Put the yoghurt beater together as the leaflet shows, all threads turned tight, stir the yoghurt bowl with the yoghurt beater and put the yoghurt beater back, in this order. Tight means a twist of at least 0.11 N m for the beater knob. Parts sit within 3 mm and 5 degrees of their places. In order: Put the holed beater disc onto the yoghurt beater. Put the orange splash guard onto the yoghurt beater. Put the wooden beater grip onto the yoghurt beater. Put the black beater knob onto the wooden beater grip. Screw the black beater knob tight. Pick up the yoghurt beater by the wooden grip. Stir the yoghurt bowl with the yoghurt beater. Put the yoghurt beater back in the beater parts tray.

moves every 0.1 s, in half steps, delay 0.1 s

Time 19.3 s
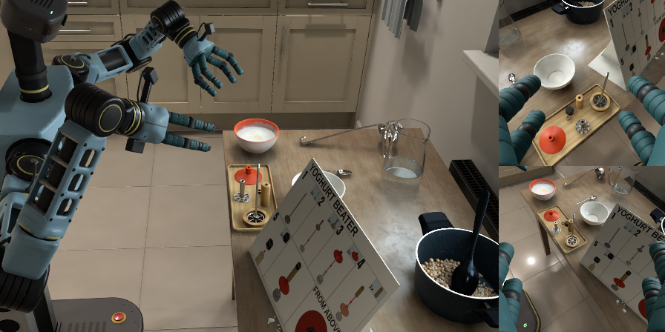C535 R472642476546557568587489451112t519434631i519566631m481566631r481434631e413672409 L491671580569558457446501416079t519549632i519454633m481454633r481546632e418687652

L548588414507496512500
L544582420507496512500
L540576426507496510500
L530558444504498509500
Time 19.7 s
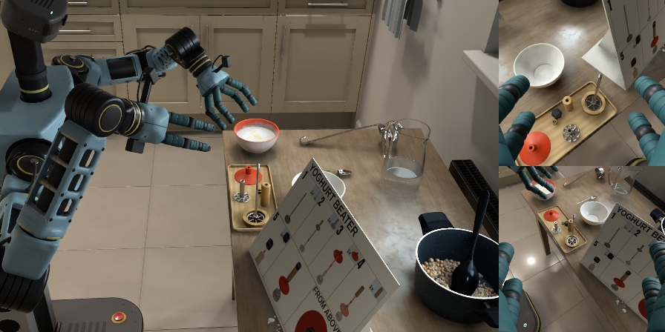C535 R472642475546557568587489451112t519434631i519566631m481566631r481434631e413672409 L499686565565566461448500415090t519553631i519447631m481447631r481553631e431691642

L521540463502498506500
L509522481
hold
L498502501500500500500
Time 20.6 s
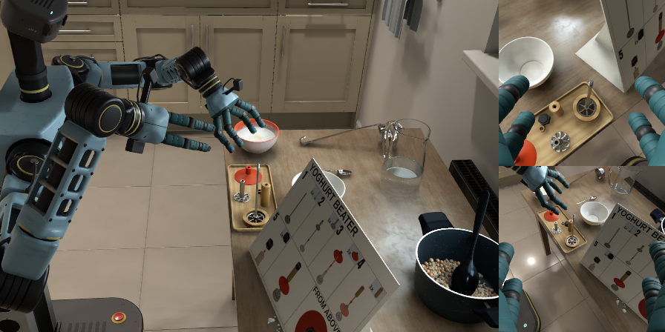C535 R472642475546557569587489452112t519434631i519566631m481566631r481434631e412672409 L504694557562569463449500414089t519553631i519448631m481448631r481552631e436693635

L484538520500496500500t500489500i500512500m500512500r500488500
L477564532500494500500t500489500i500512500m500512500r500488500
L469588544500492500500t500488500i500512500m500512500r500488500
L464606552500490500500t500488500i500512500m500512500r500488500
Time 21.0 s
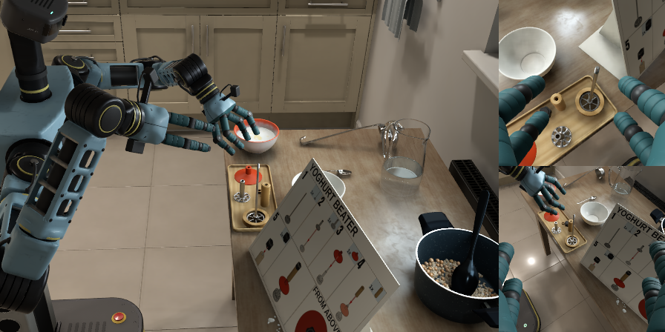C535 R472642475546557569587489452112t519434631i519566631m481566631r481434631e412672409 L502702560563569465451500413058t519537631i519463631m481463631r481537631e433695638

L459616557500490500500t500488500i500512500m500512500r500488500
L460618558501490502500t500497499i500505499m500505499r500495499
L459616557501490502500t500490497i500516496m500516496r500484496
L462610553501490502500t500497499i500504499m500504499r500497499
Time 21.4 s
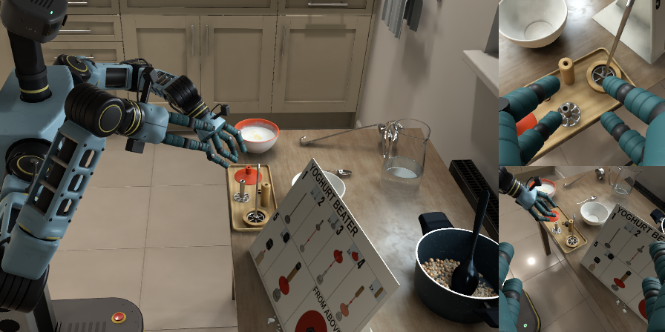C535 R472642475546557569587489452112t519434631i519566631m481566631r481434631e412672409 L496721570565569469456500410035t519525631i519474631m481474631r481525631e419701647

L467592545500492500500t500490498i500513497m500513497r500488497
L475568533500494500500t500503502i500497502m500497502r500503502
L485542521t500497500i500506499m500506499r500494499
L491520510t500504501i500495502m500494502r500505502
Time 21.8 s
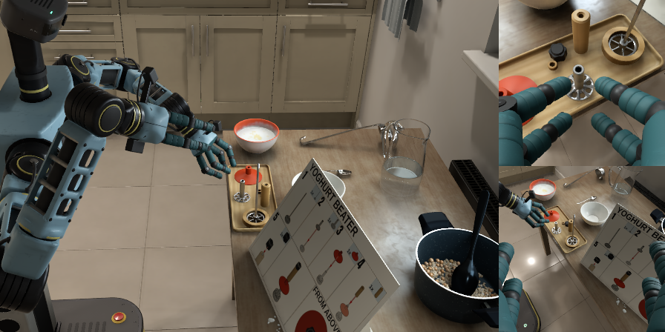C535 R472642476546557569587489452112t519434631i519566631m481566631r481434631e413672409 L491736577566569471461500408022t519520630i519482630m481482630r481518629e407703652

hold
hold
Li500497501r500503501
Lm500499500
Li500499500
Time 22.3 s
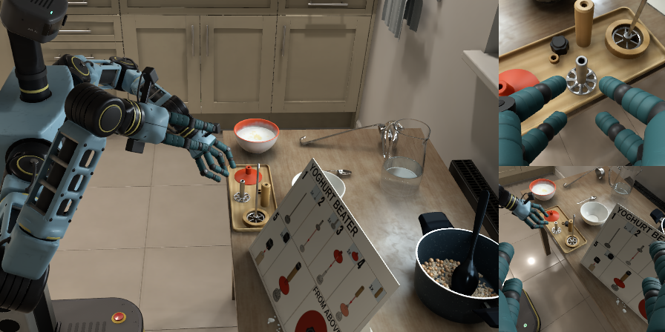C535 R472642475546557569587489452112t519434631i519566631m481566631r481434631e413672409 L490738578566570472461500408028t519522631i519478631m481478631r481522631e406703653

hold
hold
L496498502
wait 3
L506506498
L513514495
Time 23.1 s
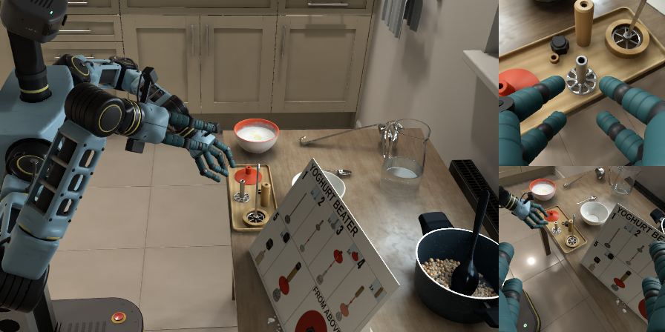C535 R472642475546557569587489452112t519434631i519566631m481566631r481434631e413672409 L490738578566570472461500408028t519522631i519478631m481478631r481522631e406702653

L524526490
L531534487
L533536486
L531532487
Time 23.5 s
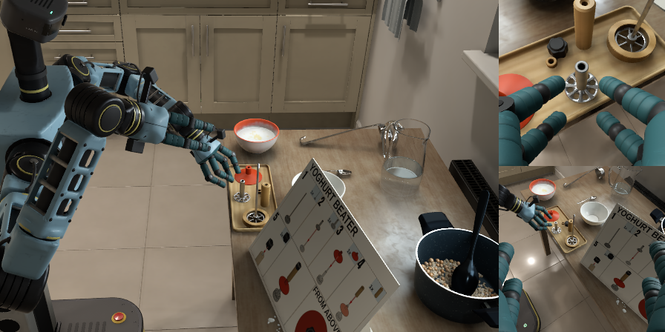C535 R472642475546557568587489451112t519434631i519566631m481566631r481434631e413672409 L494742576566570472461500408028t519522631i519478631m481478631r481522631e408705651

L526526489
L518520492
L510514493
L504506498
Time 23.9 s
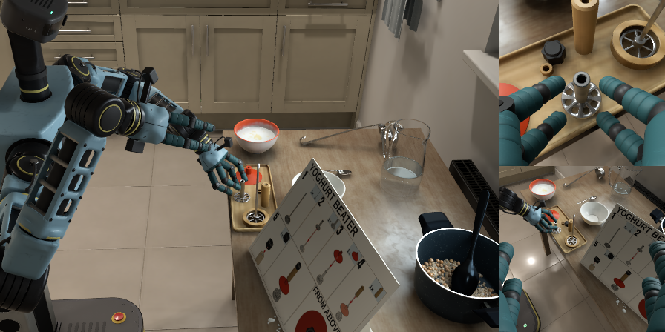C535 R472642475546557568587489452112t519434631i519566631m481566631r481434631e413672409 L499747574566570472461500408028t519522631i519478631m481478631r481522631e412709647

hold
Lt500495500i500506500m500505500r500494500
Lt500489500i500511500m500511500r500489500
Lt500491500i500508500m500508500r500492500
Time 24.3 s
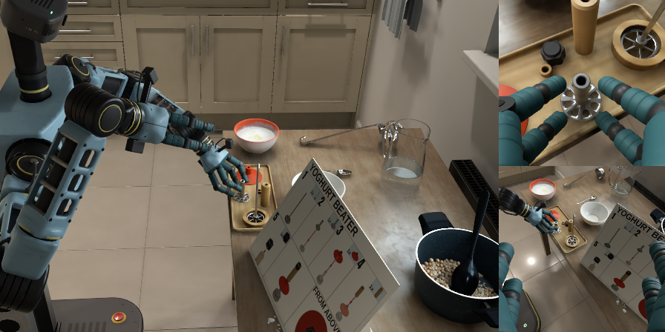C535 R472642475546557569587489452112t519434631i519566631m481566631r481434631e413672409 L499747574566570472461500408023t519519631i519481631m481480631r481519631e412710647

Lt500497499i500507498m500507498r500493498
Lt500492497i500514494m500514495r500485494
Lt500487494i500522489m500520490r500479489
Lt500486494m500518491
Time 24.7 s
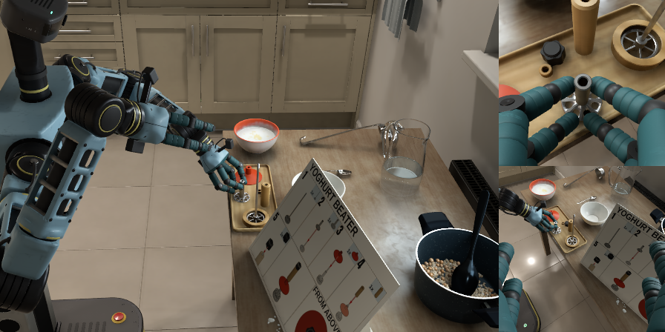C535 R472642475546557569587489452112t519434631i519566631m481566631r481434631e413672409 L499748574566570472461500408009t519513630i519488630m481493628r481506628e412710647

Li500520491m500514493r500486493
hold
hold
L498488501
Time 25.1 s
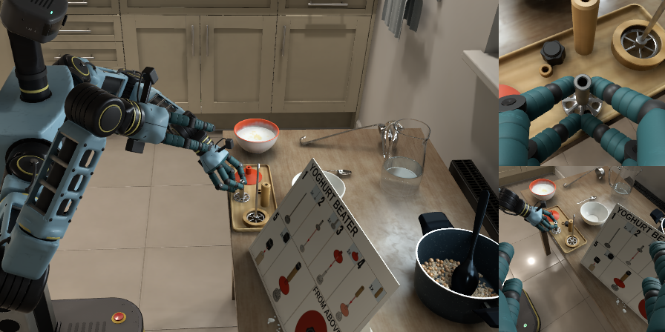C535 R472642475546557569587489452112t519434631i519566631m481566631r481434631e413672409 L499748574566570472461500408008t519512630i519489630m481494628r481505628e412710647

L498472501
L499444498
L501418493
L504396485500504500500
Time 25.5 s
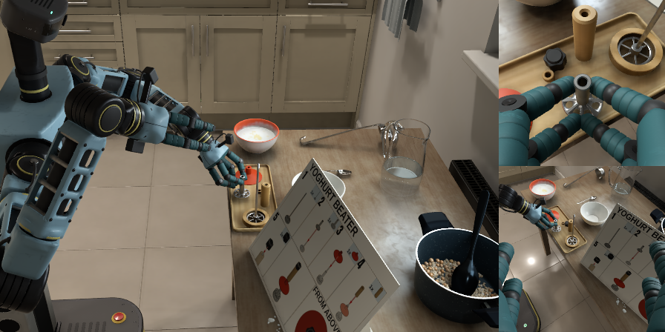C535 R472642475546557569587489452112t519434631i519566631m481566631r481434631e413672409 L499742574566569472461500408008t519512630i519489630m481494628r481505628e413708647

L508382477500506500500
L512376471500508500500
L514374466501508502500
L516376465501510502500
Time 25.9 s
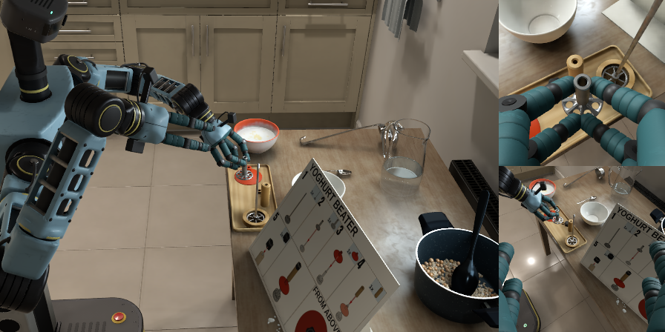C535 R472642475546557568587489451112t519434631i519566631m481566631r481434631e413672409 L501722570565570470458500409008t519512630i519489630m481494628r481505628e419704646

L515378463500510500500
L518392455500510500500
L520410446500510500500
L525442437500508500500
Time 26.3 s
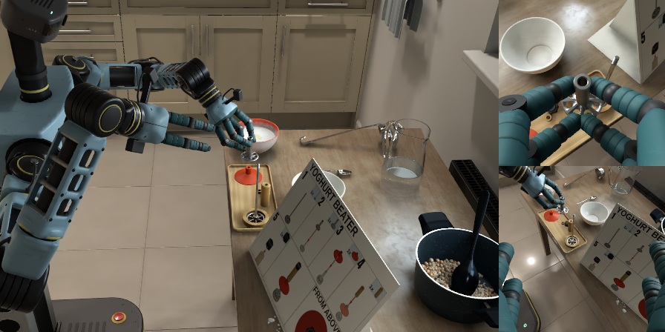C535 R472642475546557568587489451112t519434631i519566631m481566631r481434631e413672409 L504703563563570467453500412008t519512630i519489630m481494628r481505628e430697640

L526470434499508498500
L521492443
L517500458
L508504477
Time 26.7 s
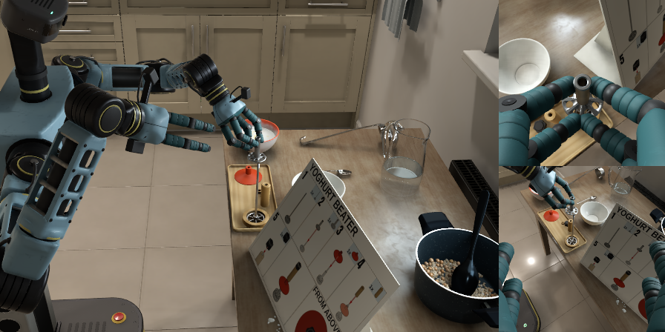C535 R472642475546557568587489451112t519434631i519566631m481566631r481434631e413672409 L509698552561571464449500414008t519512630i519489630m481494628r481505628e439694631

L502502490
hold
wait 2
L497500503500502500500
L497502503502502499500
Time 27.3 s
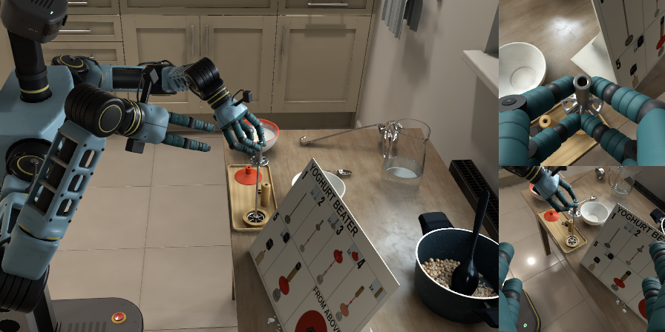C535 R472642475546557569587489452112t519434631i519566631m481566631r481434631e412672409 L510698550561570464449500414008t519512630i519489630m481494628r481505628e441694629

L497506503
L497508503502500499500
L497510503
L496510502
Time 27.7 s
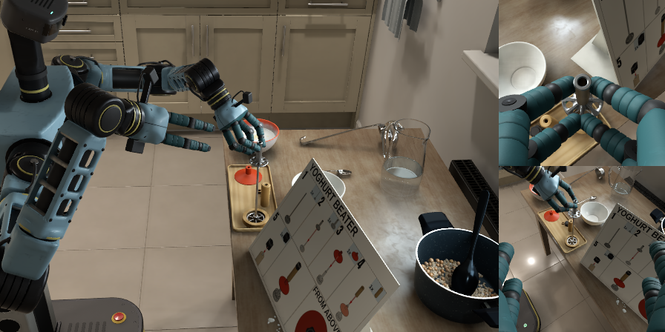C535 R472642475546557569587489452112t519434631i519566631m481566631r481434631e412672409 L510699550561570464449501414008t519512630i519489630m481494628r481505628e441694629

L498510501
L498510501
L498510501
L496510502
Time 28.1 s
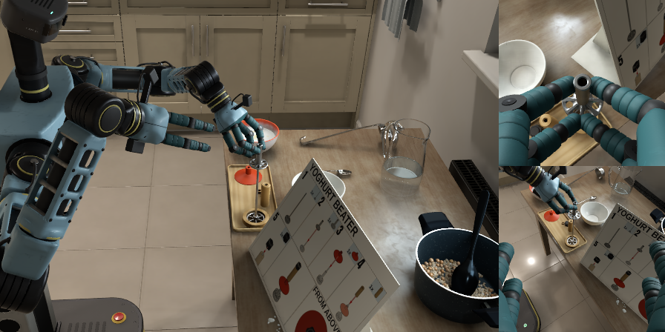C535 R472642475546557569587489452112t519434631i519566631m481566631r481434631e412672409 L510701550561570464449501414008t519512630i519489630m481494628r481505628e440695629

L496508502
hold
hold
hold
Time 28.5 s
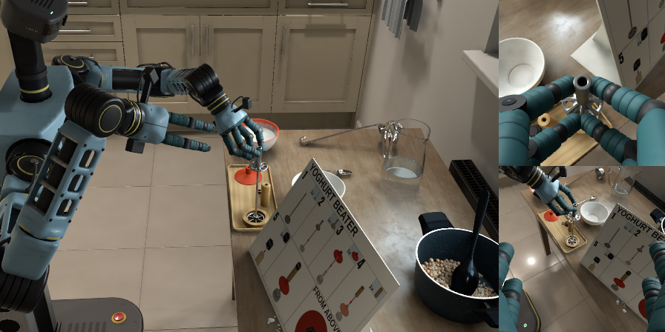C535 R472642475546557569587489452112t519434631i519566631m481566631r481434631e412672409 L510703550561570464449501414008t519512630i519489630m481494628r481505628e440696629

hold
L499498503
L499504503
L499514503
L497532503
L496554502
L496574502
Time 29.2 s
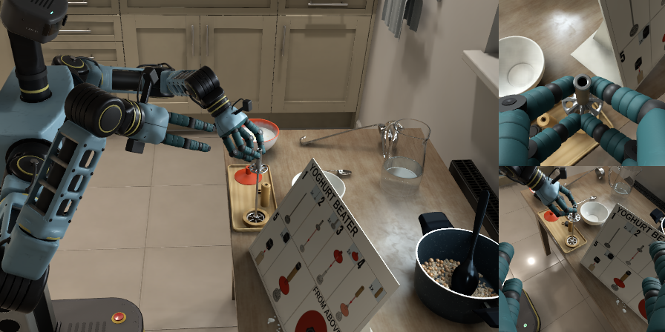C535 R472642475546557569587489452112t519434631i519566631m481566631r481434631e412672409 L510705550561570464449501414008t519512630i519489630m481494628r481505628e439697630

L498588501
L498592501
L496596502
L497594503
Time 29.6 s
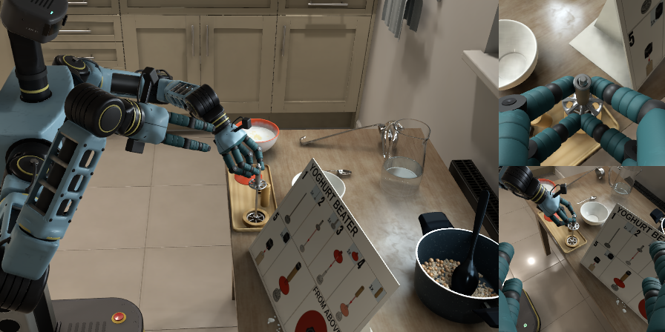C535 R472642475546557569587489452112t519434631i519566631m481566631r481434631e412672409 L510719550561570464449501414008t519512630i519489630m481494628r481505628e436702631

L497594503
L497584503
L496572502
L496554502
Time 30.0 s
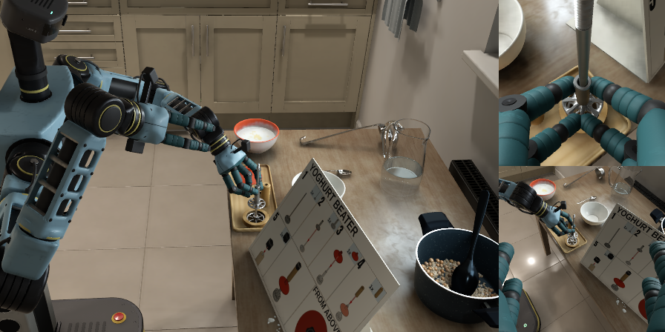C535 R472642475546557569587489452112t519434631i519566631m481566631r481434631e412672409 L510735550561570464449501414008t519512630i519489630m481494628r481505628e432708631

L496540502
L498526501t500494498i500510496m500507497r500493497
Lt500501500i500501500m500501500r500501500
Lt500502500i500498500m500498500r500502500
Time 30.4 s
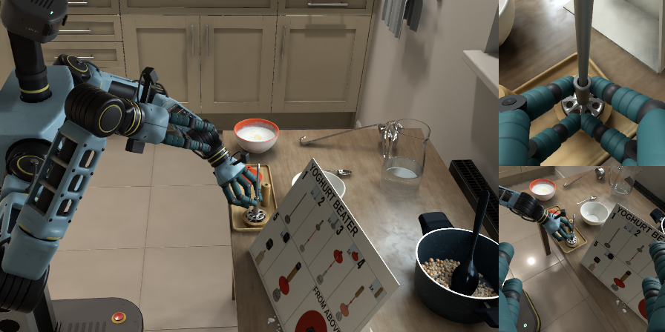C535 R472642475546557569587489452112t519434631i519566631m481566631r481434631e412672409 L510743550561570464449501414008t519512630i519489630m481494628r481505628e430711631

Lt500504500i500496500m500496500r500504500
Lt500508500i500491500m500490501r500510501
Lt500508501i500491500m500489502r500512502
Lt500504501i500494500m500490502r500511502
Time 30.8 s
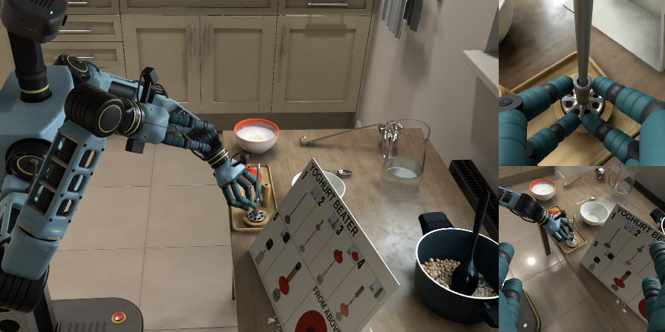C535 R472642475546557569587489452112t519434631i519566631m481566631r481434631e412672409 L510744550561570464449501414017t519517630i519484631m481489629r481510629e430712631

hold
Lm500496501r500504501
hold
hold
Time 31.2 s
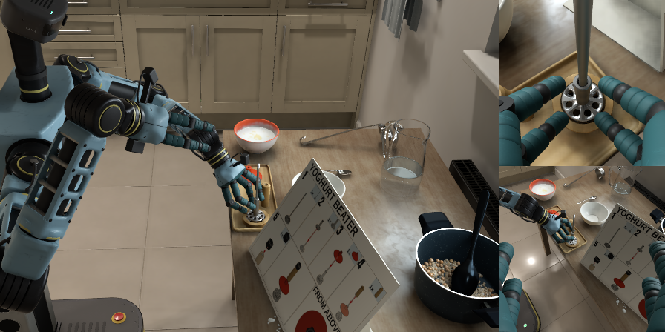C535 R472642475546557569587489452112t519434631i519566631m481566631r481434631e412672409 L510744550561570464449501414027t519522631i519478631m481479631r481521631e430712631

L488496507m500499500r500501500
L478494516r500501500
L467492534
L464490554t500502500i500498500m500498500r500502500
L470488582499500498500
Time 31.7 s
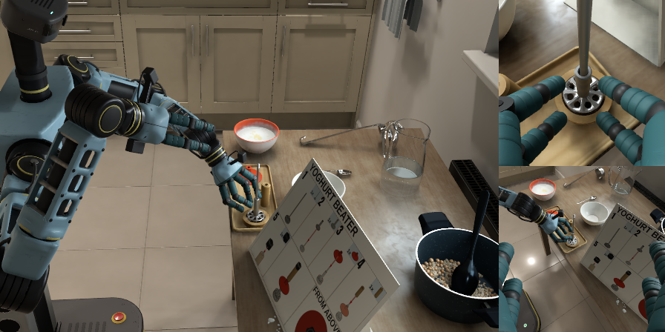C535 R472642475546557569587489452112t519434631i519566631m481566631r481434631e412672409 L507743552561570464449501414027t519522631i519478631m481478631r481522631e428711634

L479486604498500496500
L486486619497500497500
L489484627497500497500
L489484628497500497500
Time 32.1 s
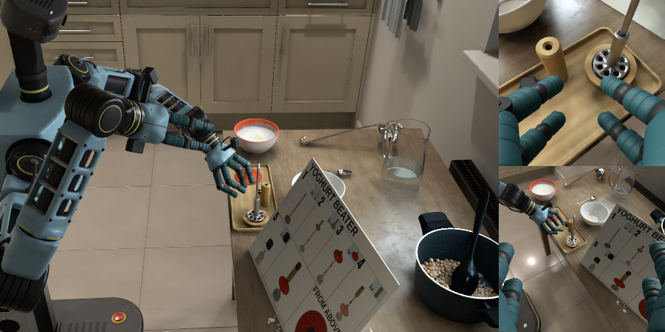C535 R472642475546557569587489452112t519434631i519566631m481566631r481434631e412672409 L503741568563569464449501414031t519523631i519477631m481477631r481523631e418706645

L489484628497498497500
L489486622497498497500
L491486611497498497500
L492490584498500496500
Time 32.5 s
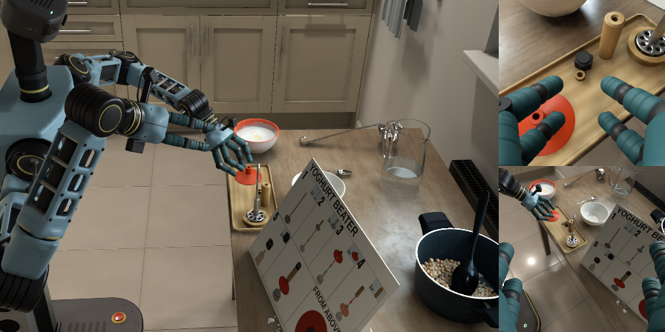C535 R472642476546557569587489452112t519434631i519566631m481566631r481434631e412672409 L501738589564567463449500414031t519524631i519476631m481476631r481523631e405697656

L494492557
L497496529
L499498513
hold
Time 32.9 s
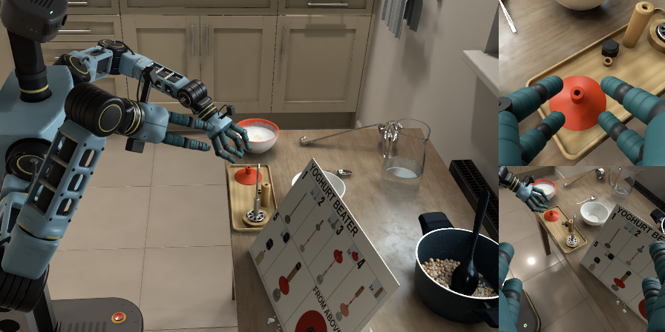C535 R472642476546557569587489452112t519434631i519566631m481566631r481434631e413672409 L500737601565566462449500414031t519524631i519476631m481476631r481523631e398691659

L498498501
hold
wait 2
L506506498
L512514493
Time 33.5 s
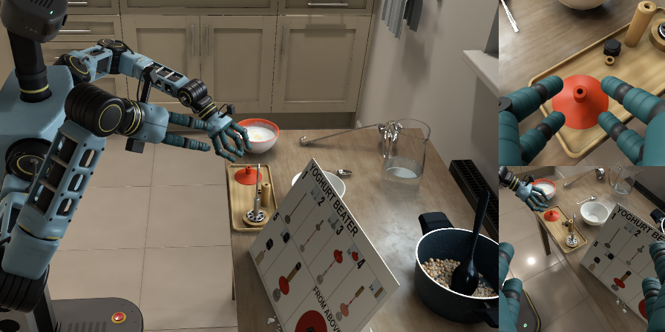C535 R472642476546557569587489452112t519434631i519566631m481566631r481434631e413672409 L500737601565566462449500414031t519524631i519476631m481476631r481523631e398691659

L523524488498500501500
L530532483
L532534484
L530532483
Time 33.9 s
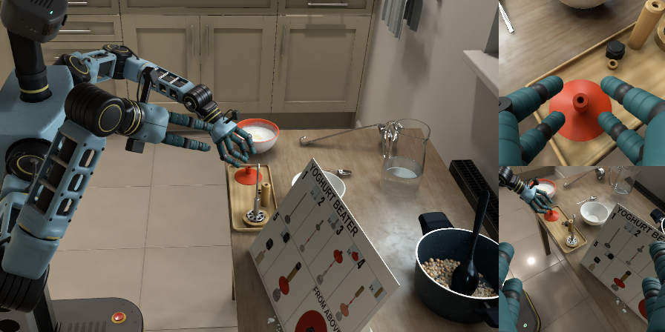C535 R472642476546557568587489452112t519434631i519566631m481566631r481434631e413672409 L505741599565566461449499414031t519524631i519476631m481476631r481523631e402694657

L522526486
L517520488
L510510493
hold
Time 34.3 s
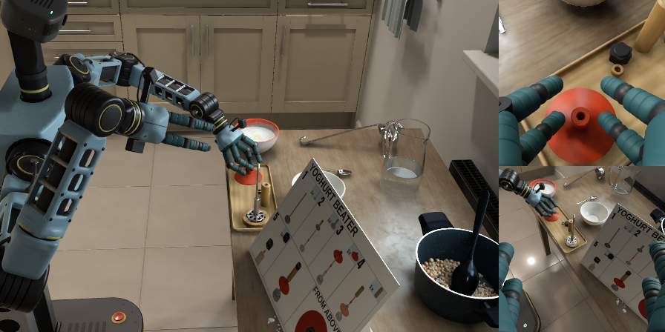C535 R472642476546557568587489452112t519434631i519566631m481566631r481434631e413672409 L509746597565566461449499414031t519524631i519476631m481476631r481523631e406699654

hold
Lt500494500i500506500m500506500r500494500
Lt500498500i500502500m500502500r500498500
Lt500495498i500507498m500507498r500493498
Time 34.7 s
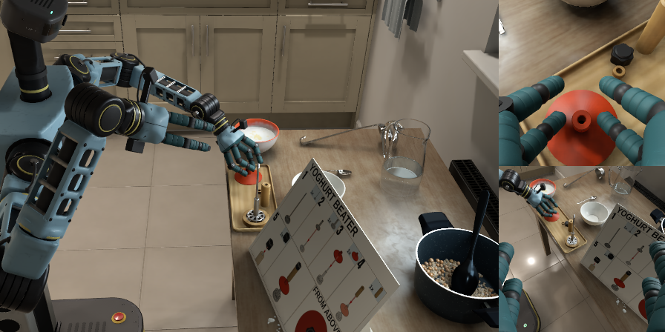C535 R472642476546557569587489452112t519434631i519566631m481566631r481434631e413672409 L509746597565566462449500414026t519521631i519479631m481479631r481521631e407699654

Lt500495500i500505500m500505500r500495500
Lt500496500
Lt500497501i500503501m500503501r500497501
Lm500501500r500499500
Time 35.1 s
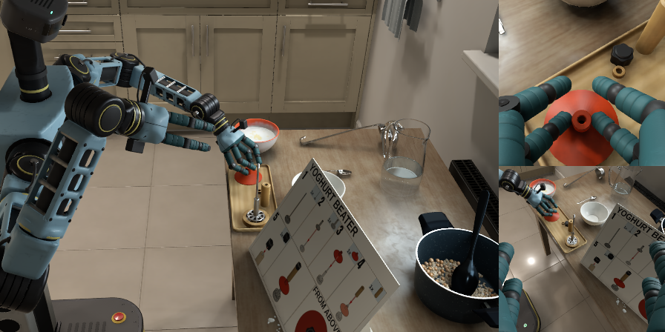C535 R472642476546557569587489452112t519434631i519566631m481566631r481434631e413672409 L509746597565566462449500414016t519516631i519484631m481484631r481516631e407699654

Lt500498499i500504498m500504498r500496498
Lt500495498i500508497m500509497r500491497
Li500507497m500509497r500491497
Lt500496499i500506498m500509497r500491497
Lm500509497
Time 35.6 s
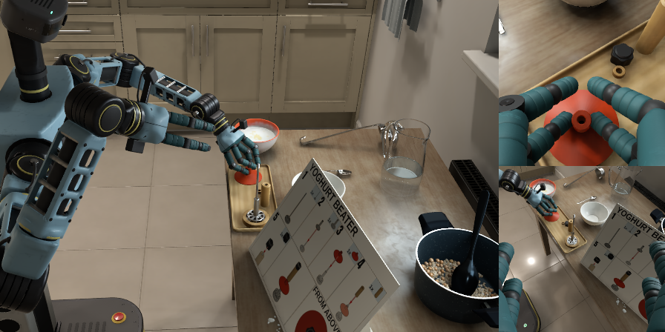C535 R472642476546557569587489452112t519434631i519566631m481566631r481434631e413672409 L509746597565566462449500414005t519511629i519490629m481485631r481514630e407699654

hold
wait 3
L498486501
L499468498
L499436494
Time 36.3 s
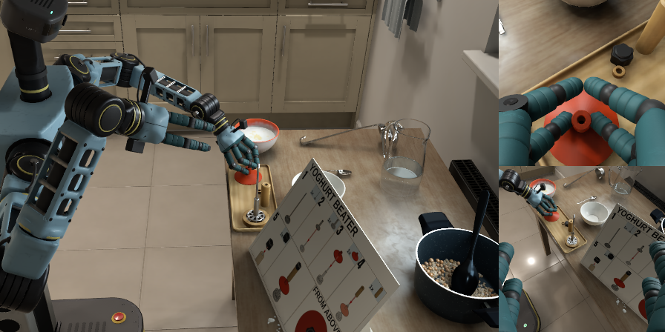C535 R472642476546557569587489452112t519434631i519566631m481566631r481434631e413672409 L509746597565566462449500414000t519509629i519493628m481485631r481514630e407699654

L501408487
L501388471
L502380454499500498500
L506382432
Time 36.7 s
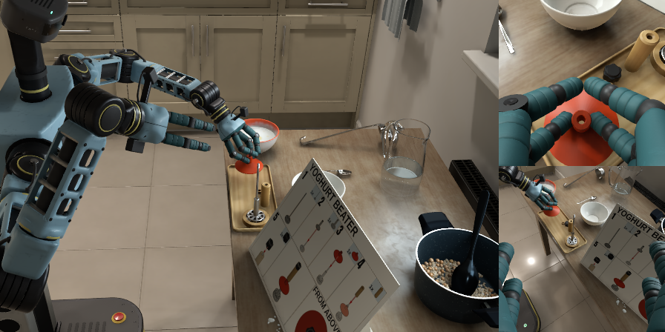C535 R472642476546557568587489452112t519434631i519566631m481566631r481434631e413672409 L510732595565566462449500414000t519509629i519493628m481485631r481514630e408696655

L508390416
L509400403
L510406396
L510410391
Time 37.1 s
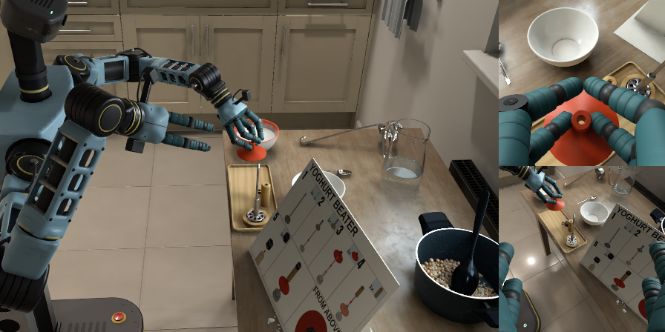C535 R472642476546557568587489451112t519434631i519566631m481566631r481434631e413672409 L511714582565565462449500414000t519509629i519493628m481485631r481514630e418695651

L510414391
L508430397
L506448402
L505472411
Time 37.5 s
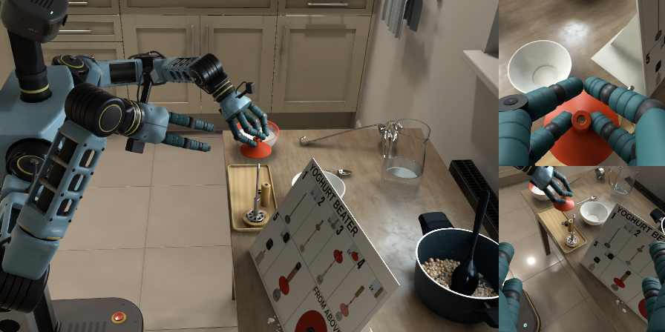C535 R472642475546557568587489451112t519434631i519566631m481566631r481434631e413672409 L513699563565565461449500414000t519509629i519493628m481485631r481514630e433692640

L505488420
L503506440
L501516462
hold
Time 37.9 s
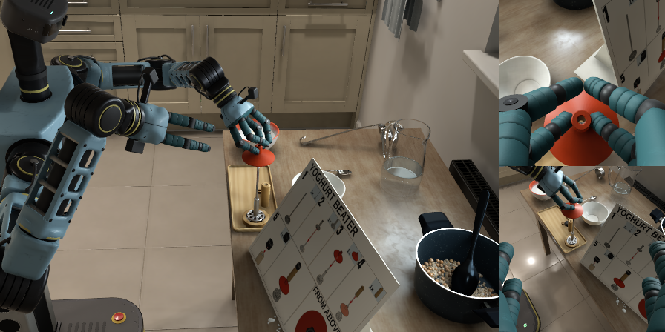C535 R472642475546557568587489451112t519434631i519566631m481566631r481434631e413672409 L515696549565566462449500414000t519509629i519493628m481485631r481514630e441690630

L498508496
hold
hold
hold
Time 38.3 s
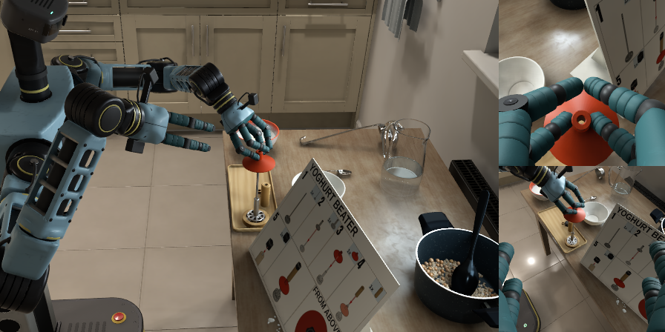C535 R472642475546557569587489452112t519434631i519566631m481566631r481434631e412672409 L515698547565565461449500414000t519509629i519493628m481485631r481514630e442691628

hold
L497502503
L497504503502502499500
L497508503
L498510501
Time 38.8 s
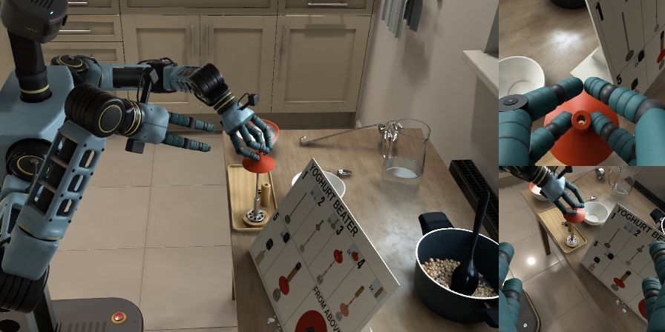C535 R472642475546557569587489452112t519434631i519566631m481566631r481434631e412672409 L515699547565565461449500414000t519509629i519493628m481485631r481514630e442692628

L498510501
L498510501
L496510502
L496512502
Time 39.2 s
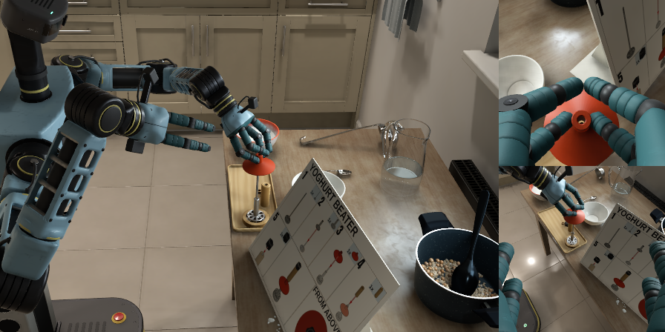C535 R472642475546557569587489452112t519434631i519566631m481566631r481434631e412672409 L515701547565565461449501414000t519509629i519493628m481485631r481514630e441692629

L497512503
L499510503
L499508503
L498504501
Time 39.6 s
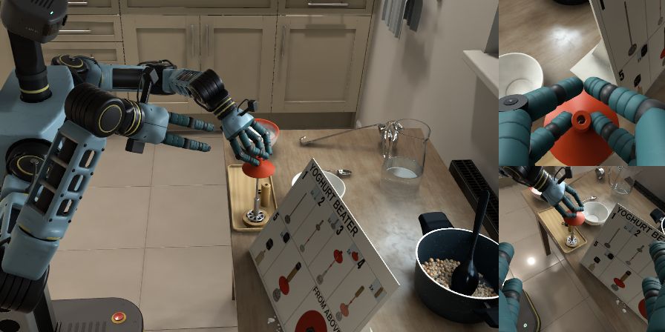C535 R472642475546557569587489452112t519434631i519566631m481566631r481434631e412672409 L515703547565565461449501414000t519509629i519493628m481485631r481514630e441693629

hold
hold
hold
L496508502
L496522502
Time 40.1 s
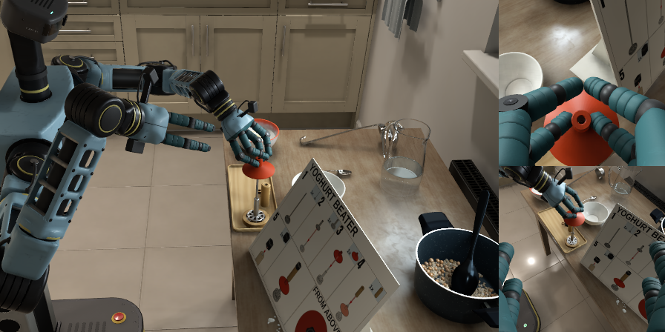C535 R472642475546557569587489452112t519434631i519566631m481566631r481434631e412672409 L515703547565565461449501414000t519509629i519493628m481485631r481514630e441694629

L497548503
L499568503
L497586503
L496590502
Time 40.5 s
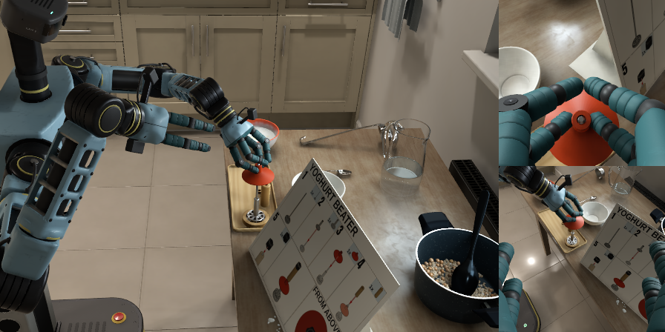C535 R472642475546557569587489452112t519434631i519566631m481566631r481434631e412672409 L515710547565565461449501414000t519509629i519493628m481485631r481514630e439697630

L496582502
L496568502
L496548502
L496534502
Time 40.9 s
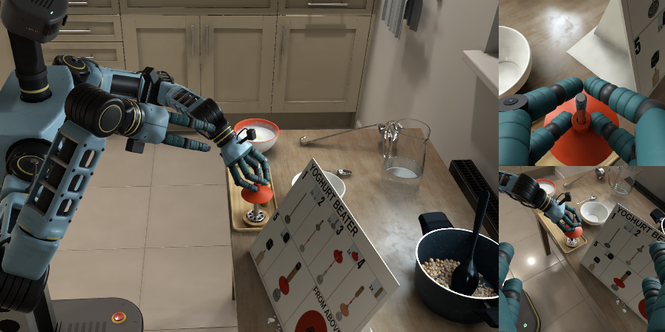C535 R472642475546557569587489452112t519434631i519566631m481566631r481434631e412672409 L515724547565565461449501414000t519509629i519493628m481485631r481514630e436702630

L499518503t500503500i500496501m500505498r500496498
L499508503t500510502i500489503m500497500r500504500
Lt500513502i500484503m500492501r500509501
Lt500511502m500491501r500509501
